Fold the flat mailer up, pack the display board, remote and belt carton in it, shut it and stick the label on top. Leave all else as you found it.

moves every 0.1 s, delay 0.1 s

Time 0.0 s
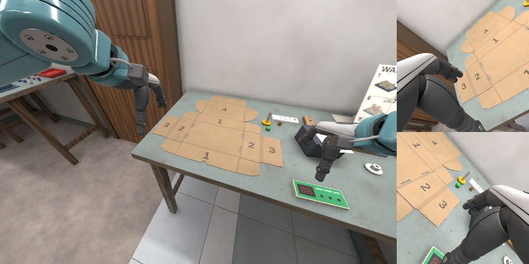C543 R573574304500600500522500598096t515488623i521606624m504606625e626549241 L471553320500600500478500402096t515512623i521394624m504394625e395527294 E513542

hold
R500498500 L500498500
R500493499e498499500 L500493499e502500501
R500487499e496496499 L500487499e503497501
R500482499501500500500e495491497 L500483499501500500500e503492499
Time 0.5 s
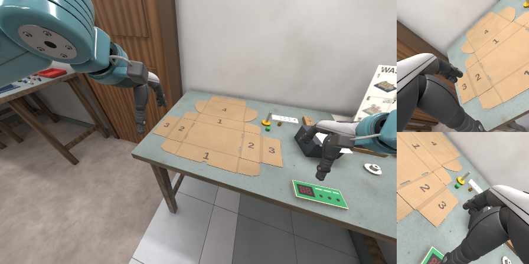C543 R573573304500600500522500598096t515488623i521606624m504606625e626550242 L471553320500600500478500403096t515512623i521394624m504394625e395528295 E513542

R500478499e495486497 L500478499e503488498
R500475500e494484499 L499474499e504485498
R500475500e494484499 L500475500e504485497
R499477500e494483498 L500477500e503484497
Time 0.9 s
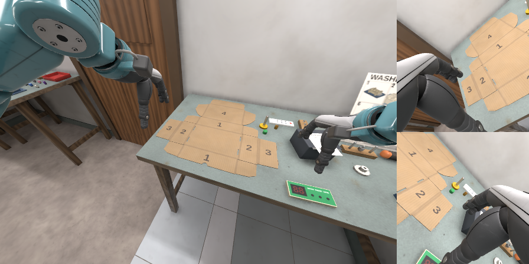C543 R575572309500600501522499598096t515488623i521606624m504606625e624553246 L472551325500600501478501402096t515512623i521394624m504394625e398531299 E513542

R500478500e495481497 L500478500e502483496
R500479500e496482497 L500479500e502483496
R500480500e496483497 L500481500e502484496
R500481500e496483496 L500481500e501484496
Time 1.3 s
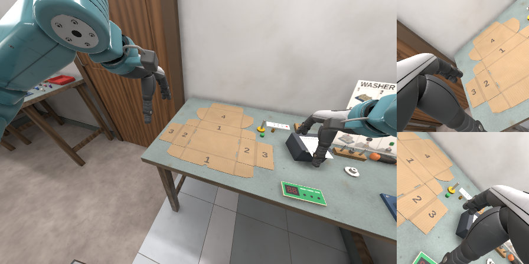C543 R575572313500600501522499598096t515488623i521606624m504606625e623554248 L473551329500600501478501403096t515512623i521394624m504394625e400533301 E513542

R500480500e496482496 L500480500e502483496
R500479500e496482497 L500479500e502483496
R500481500e496483497 L500481500e502484496
R500481500e496483497 L500481500e502484496
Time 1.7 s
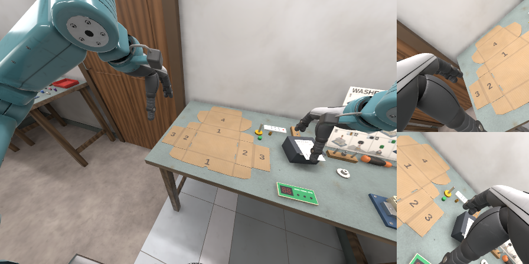C543 R576572316500600501522499598096t515488623i521606624m504606625e623557251 L473552332500600501478501402096t515512623i521394624m504394625e402536304 E513542

R500480500e496482497 L500480500e502484497
R500479501e495482498 L500479501e503483497
R500480501e495482498 L500479501e503483497
R500479500e495482498 L500479501e503483497
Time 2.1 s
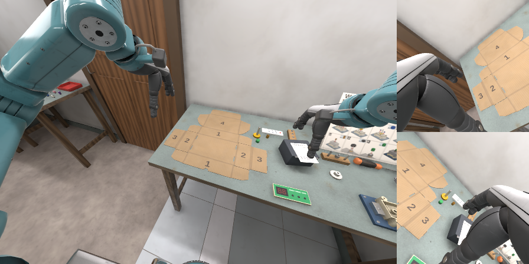C543 R577573320500600501522499597096t515488623i521606624m504606625e621558253 L474552336500600501478501403096t515512623i521394624m504394625e404537305 E513542

R500480500e495483498 L500479500e503484497
R500480501e495483498 L501481500e503485498
R500484501e495485498 L501484501499500500500e503487498
R500489500499500500500e496491498 L500489501e503492498
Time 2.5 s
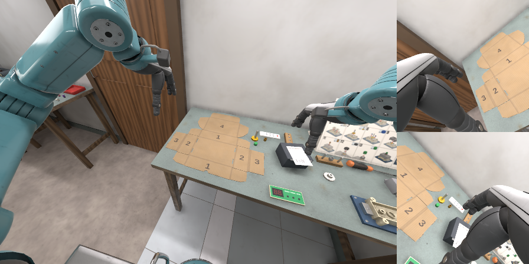C543 R578574323500600501522499597096t515488623i521606624m504606625e620560255 L475553339500600500478500403096t515512623i521394624m504394625e406540307 E513542

R500495500e496498500 L500495501e503499500
Re498502501 L500499501e502503501
R500500501
hold
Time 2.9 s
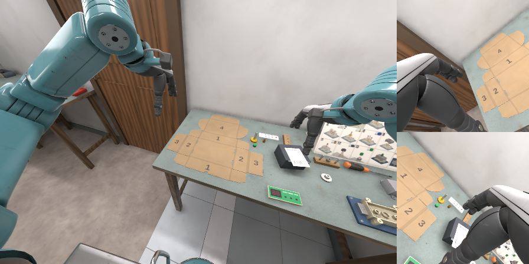C543 R578575324500600500522500597096t515488623i521606624m504606625e619562256 L475555340500600500478500403096t515512623i521394624m504394625e407543308 E513542

hold
hold
Lm500502500
Li498500500m500519499
Li496500500m500544485
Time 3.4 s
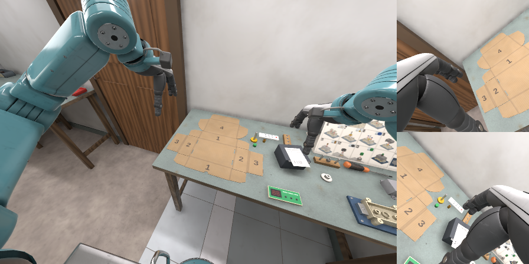C543 R578575324500600500522500597096t515488623i521606624m504606625e619562256 L475555340500600500478500403096t515512623i521394624m504396625e407543308 E513542

Li495500500m501554462
Lm502539457
Li498500500m502516470
Lm501504488
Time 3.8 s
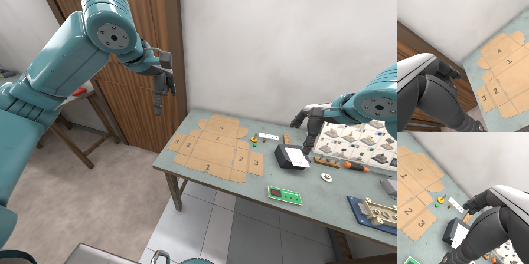C543 R578575324500600500522500597096t515488623i521606624m504606625e619562256 L475555340500600500478500403072t515512623i516396624m505455585e407543308 E513542

Lm500501494
Lm500500495
Rm500498500 Lm500500497
Ri498500500m500481499
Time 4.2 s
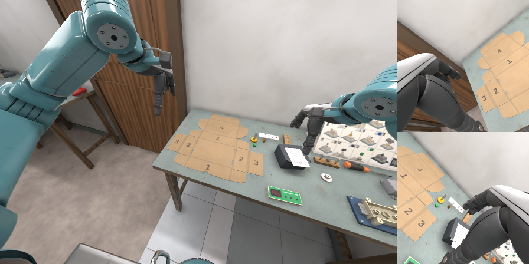C543 R578575324500600500522500597096t515488623i521606624m504606625e619562256 L475554340500600500478500403072t515512623i515394624m506456576e407543308 E513542

Ri496500500m500456485
Ri495500500m501446462
Rm502461457
Ri498500500m502484470
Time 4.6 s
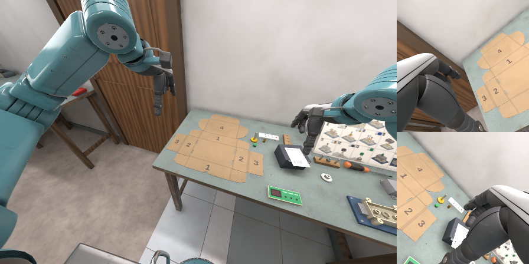C543 R578575324500600500522500597076t515488623i517605624m505552598e619562256 L475554340500600500478500403072t515512623i515394624m506456575e407543308 E513542

Rm501496488
Rm500499493
Ri500499500
R498509496500495500500t500506501i500494501m500500497 L500512497500504500500t500494502i500505502e490503495
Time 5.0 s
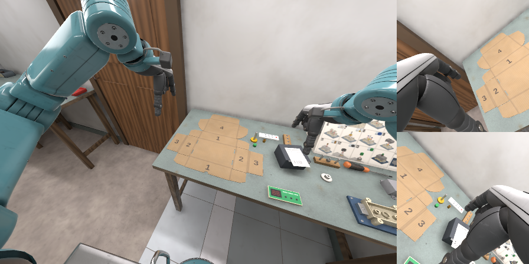C543 R578575324500600500522500597072t515488623i516605624m506544576e619562256 L475554340500600500478500403072t515512623i515394624m506456575e407543308 E513542

R495524490501488500500t500511501i500489501 L499532492501511500500t500489502i500511502e477509487
R493533486502484500500t500512501i500486498 L499545488501516499500t500489501i500511501
R492535485501483501500t500511499i499486492 L499547488501518499500t500490499i500512496
R492536486501482501500t500511493i500487484 L499547489501518499500t500492495i500510491
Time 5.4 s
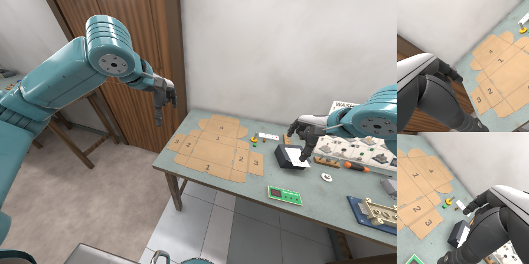C543 R576585319500600501505499600052t515500624i516590624m506544574e623568246 L475568337501600501461501408054t515501625i516407626m506456575e397549302 E513542

R492536486501482501500t500513485i501489486 L499548489501518499500t500490490i500512484
R492536486501483501500t500510484i500497492 L499548488501518499500t500488483i500511486
R492535486501483501500t500506490i500497497 L498547488501517499500t500490486i500503492
R493536486501483500500t500504495 L498547489500517499500t500496492i501503497
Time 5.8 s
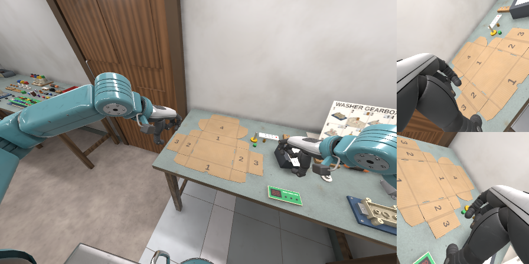C543 R573599314499600502482497598032t516514611i516577608m506544574e625571237 L475586332502600502441503419034t516488615i516422610m506456575e390556295 E513542

R493536486501483500500t500501500m500500499 L499547489500518499500t500497497
R493536486501482501500t501508498i501492498m500500497 L499548489501518499500t500499500i501504500m500500499
R492535486501482501500t500501499i500499500m500499500 L499548489501517499500t500496500i500505499m500500497
R493535486502483501500m500500501 L499547488501517499500t500499500i499500500m500501500
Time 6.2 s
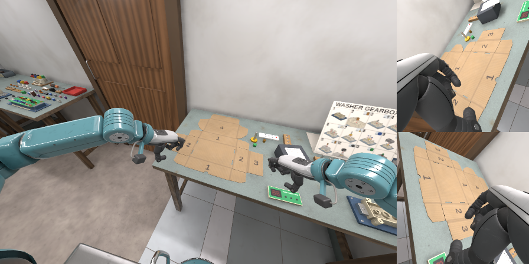C543 R569614308497600503457496590025t516519607i516574607m506544573e627573228 L474607327504600502422504438027t516482606i517425607m506456574e385562287 E513542

R493536486502483500500 L499547488501517499500m500500501
R492536486501483500500 L499547489501517499500
R492535486501482500500 L499547489501517499500i500499500
R494526489501487501500 L499535492501513499500
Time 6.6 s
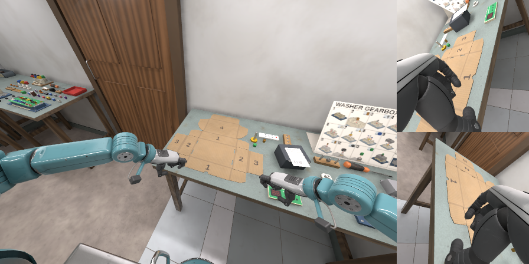C543 R566631301496600505433494574026t516519606i516575607m506544574e626577224 L474630322506600502408506462026t516481607i516425607m506456574e385569283 E513542

R498512495500494500500 L499516497
L499503499500502500500
R500499500500500500500
hold
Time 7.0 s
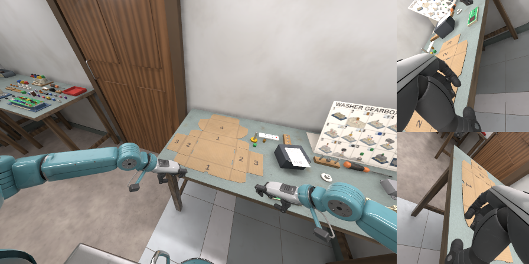C543 R565637299495600505427493568026t516519606i516575607m506544574e626577224 L474636320507600502405507471026t516481607i516425607m506456574e385570283 E513542

R500500500
Le501504498
L501500500e501511493
Le502518489
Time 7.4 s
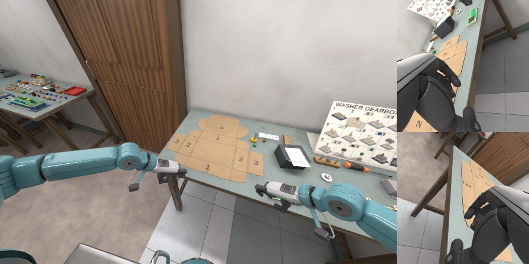C543 R565636299495600505427493568026t516519606i516575607m506544574e625577224 L474636320507600502405507471026t516481607i516425607m506456574e385572282 E513542

L500500500e503521487
Le503522486
Le505523485
Le508524484
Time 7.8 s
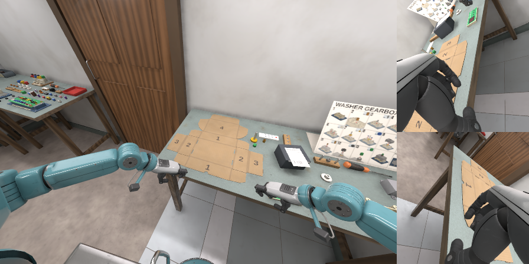C543 R565637299495600505427493568026t516519606i516575607m506544574e625577224 L474636320507600502405507471026t516481607i516425607m506456574e387581276 E513542

Le510525483
Le512527483
Le515528482
Le519529482
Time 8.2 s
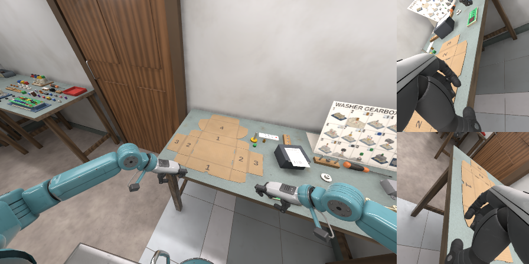C543 R565637299495600505427493568026t516519606i516575607m506544574e625577224 L474637320507600502405507471026t516481607i516425607m506456574e392593269 E513542

Le523529481
Le526528481
Le525523484
hold
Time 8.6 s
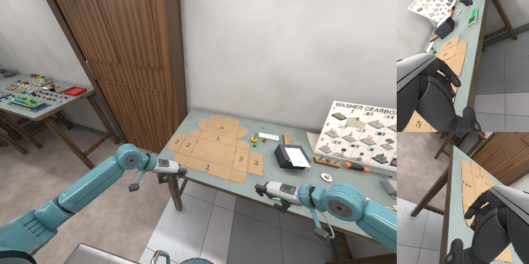C543 R565637299495600505427493568026t516519606i516575607m506544574e625577224 L474637320507600502405507471026t516481607i516425607m506456574e402604261 E513542

hold
hold
hold
hold
Re495511495
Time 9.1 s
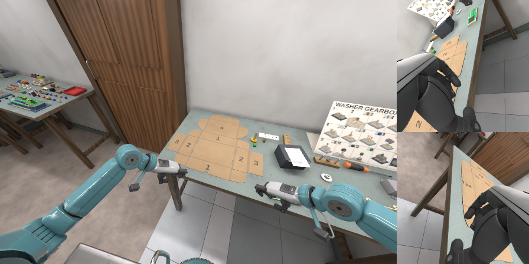C543 R565637299495600505427493568026t516519606i516575607m506544574e625577224 L474637320507600502405507471026t516481607i516425607m506456574e403605261 E513542

Re489521491
Re486525490
R500500500e484525490
Re481526491
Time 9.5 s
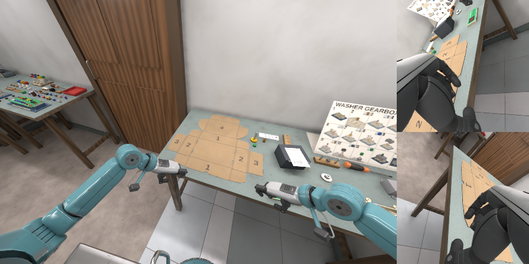C543 R565636299495600505427493568026t516518606i516575607m506544574e620587220 L474636320507600502405507471026t516481607i516425607m506456574e403605261 E513542

Re479527491
Re476527492
Re473527494
Re470527495
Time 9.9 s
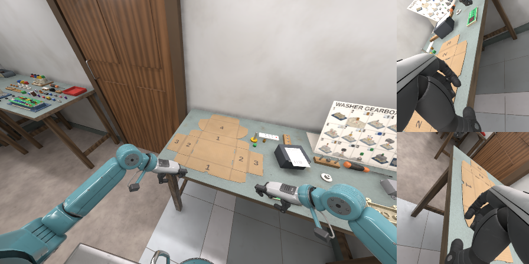C543 R564637299495600505427493568026t516518606i516575607m506544574e610598216 L474636320507600502405507471026t516481607i516425607m506456574e403605261 E513542

Re474521497
hold
hold
hold
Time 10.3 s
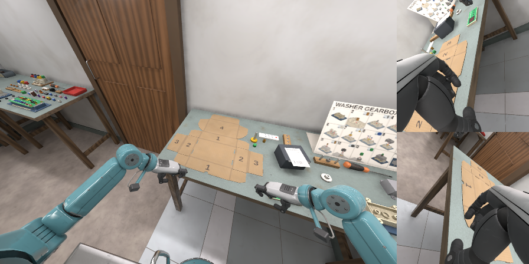C543 R564637299495600505427493568026t516518606i516575607m506544574e603604215 L474637320507600502405507471026t516481607i516425607m506456574e403605261 E513542

hold
B504503499
B513509495
B525517490
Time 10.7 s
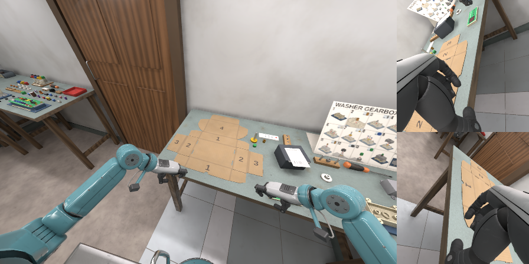C543 R564637300495600505427493568026t516518606i516575607m506544574e603604216 L474636321507600503405507471026t516481607i516425607m506456574e403605262 E513542

B536524487
B544529484
B549532482
B550533482
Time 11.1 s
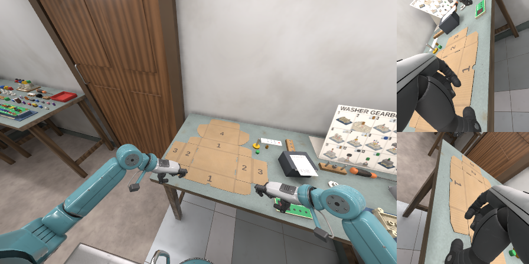C543 R564637299495600505427493568026t516518606i516575607m506544574e604604215 L474637320507600502405507471026t516481607i516425607m506456574e403605261 E513542

B548531483
B543528484
B535523487
B524516491
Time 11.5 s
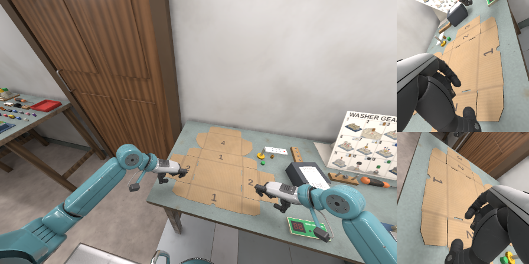C543 R565637299495600505427493568026t516518606i516575607m506544574e605604213 L474637320507600502405507471026t516481607i516425607m506456574e404605258 E513542

B512509495
hold
hold
hold
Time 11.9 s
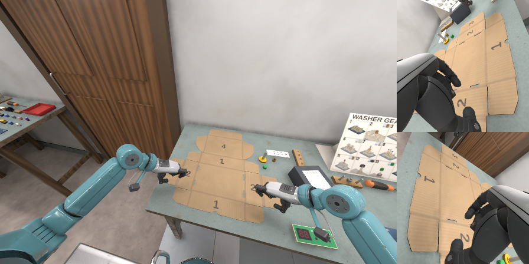C543 R565637299495600505427493568026t516518606i516575607m506544574e604604215 L474637320507600502405507471026t516481607i516425607m506456574e403605261 E513542

hold
hold
hold
hold
R501518499 L500518499
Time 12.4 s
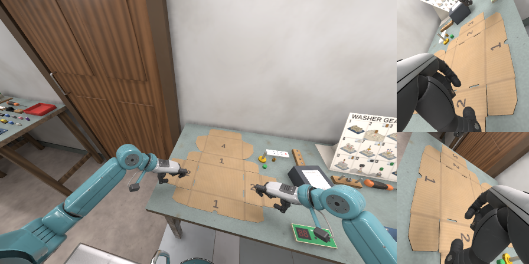C543 R564637299495600505427493568026t516518606i516575607m506544574e604604215 L474637320507600502405507471026t516481607i516425607m506456574e403605261 E513542

R502535497 L501536498
R502542496 L501542497
R501538498 L501538498
R500533499 L500532498
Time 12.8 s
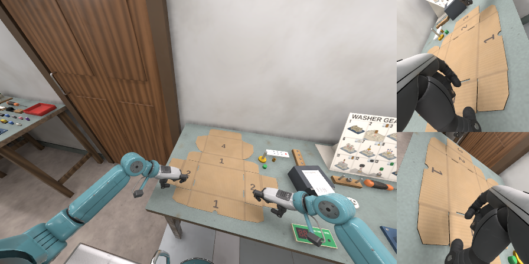C543 R565648298495600505427493568026t516518606i516575607m506544574e601605212 L474648319507600502405507471026t516481607i516425607m506456574e405607258 E513542

R499526499 L501526499
R499518500 L501518500
R500512500 L500512500
hold
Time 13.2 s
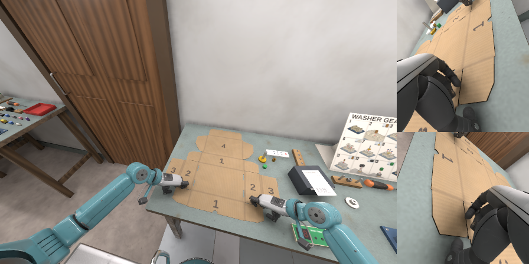C543 R565661298495600505427493568026t516518606i516575607m506544574e598607212 L474660319507600502405507471026t516481607i516425607m506456574e407609256 E513542

Rt502500500 L500503500
hold
R500503500i500501501
R499503500t502500501 L501503499i500500501
R494503501 L506502498
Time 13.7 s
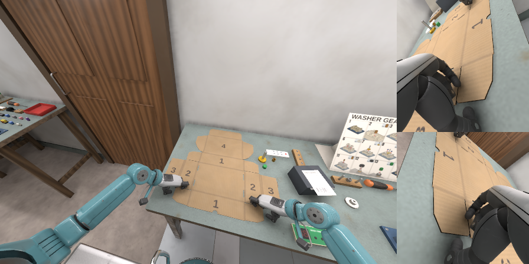C543 R565661299495600505427493568026t517519606i516575607m506544574e598607212 L474661319506600502405507471026t516481606i516425607m506456574e407609256 E513542

R489501502t501500501 L511501497
R490497502t500500501 L510496498
R495491501 L505490499i500498501
R495485501 L504484499t502500500
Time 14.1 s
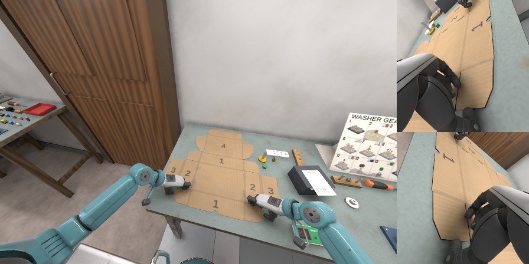C543 R563660299495600505427493568027t516517608i516575608m506544574e597608213 L477660318506600502405507471027t515482607i516425608m506456574e408609256 E513542

R493481501 L506481498e502501501
R488477503500502501500t501502498e496502503 L511477497499498500500i500500499
R483474505500505501500e491505504 L517474496499496500500t503498499
R474476507500510501500 L526477495500491499500
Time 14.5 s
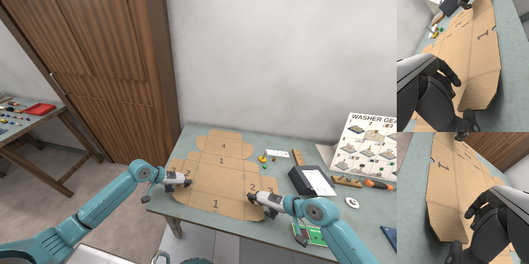C543 R560651300496600505428493569028t515516608i516576608m506544574e597608214 L480651318506600502405506469028t515484607i517424608m506456574e410609257 E513542

R467483510500514501500t502503498 L533483494500486499500t503497499
R461494512500517501500t503504498 L539495493499483499500t503496499
R460508514500518501500 L542508494499481499500t504497499
R463519514499519501500t502500500 L539519495499481500500
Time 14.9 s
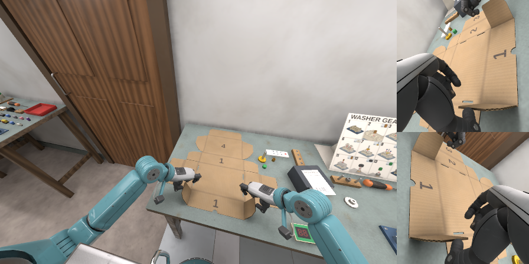C543 R547643304496600506443493582023t518521605i516576608m506544574e584614218 L493643317506600504413507451024t517479605i517424607m506456574e423615256 E513542

R469524512500519501500e458512497 L533524496500481500500t501502501e531509482
R475515508502517503500t500498501e473506495 L526516496500483496500t500501501e516504488
R483513504503516505500e485502493 L517514496500484493500t499501501e507501490
R490514504503515509500t499498501e494501491 L511514499499485491500t498501501e501500489
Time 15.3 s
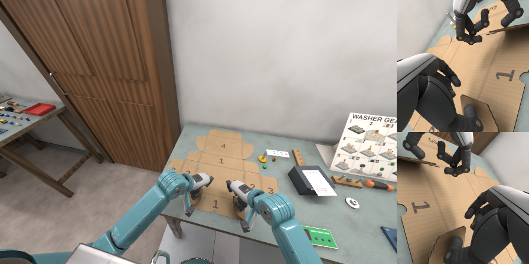C543 R535651308495600507467492594025t518520605i516576608m506544574e571617216 L506651314507600504429508430025t519480606i517424607m506456574e432617249 E513542

R495509503503512509500e500500492 L507509500498488491500e496500492
R502488502501501502500t499499501e511498504 L500488502500499497500t499501500e492498508
R508467502499490495500e522495519 L493467506502510505500t499501500
R515460507498485492500t499500500 L489460514502515508500
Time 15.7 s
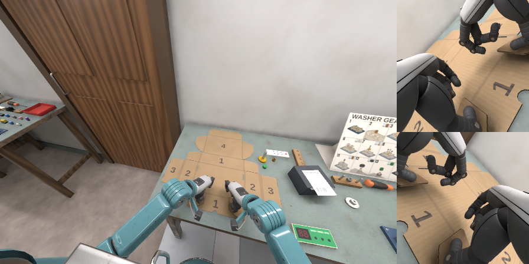C543 R534649309489599510476488596027t517518607i516576608m506544574e575617217 L507649315514599504436512424026t517481607i517424607m506456574e429617252 E513542

R522466513498485492500 L486466522501515508500
R531481523499487495500 L482481534501513505500
R538496531499490498500 L480495545500510502500
R542503536499491500500 L479502551500509500500
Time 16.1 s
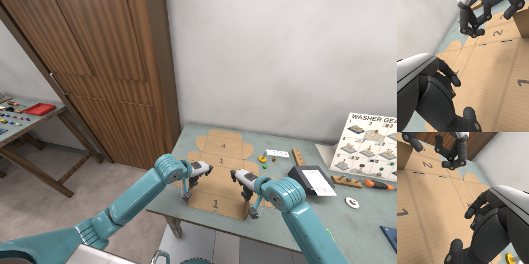C543 R545638316497600507456493589027t516518606i516576608m506544574e588611231 L501638326506600504421507439026t516482607i517424607m506456574e424611269 E513542

R542504537500492500500 L478504551500508500500
R542504536501492500500 L478504551500508500500
R541506535500492500500 L479505550500507500500
R539512535500494500500 L481511549501506500500e514485526
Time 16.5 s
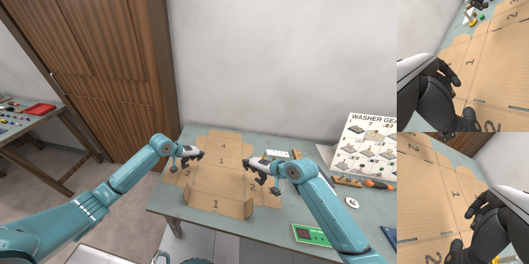C543 R563640332496600506445493583027t516518606i516576608m506544574e595603243 L491640348506600503414506449026t516482607i517424607m506456574e423602283 E513542

R535519535500495500500 L484520547501505500500e521487524
R528529532 L490530540500504500500
R520537528501499500500 L494537534
R511539518 L498538521
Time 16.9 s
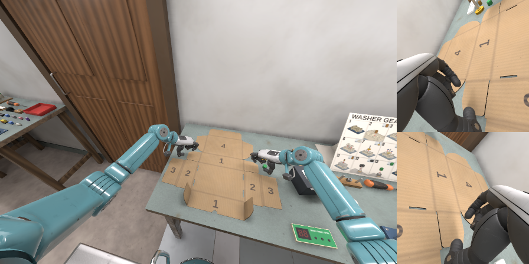C543 R575647345495600505440493580027t516518606i516576608m506544574e593597254 L486647365506600503411507455026t516482607i517424607m506456574e430598291 E513542

R504535509500500499500 L501534510
R500522503 L502522503
L501509500
R500503499
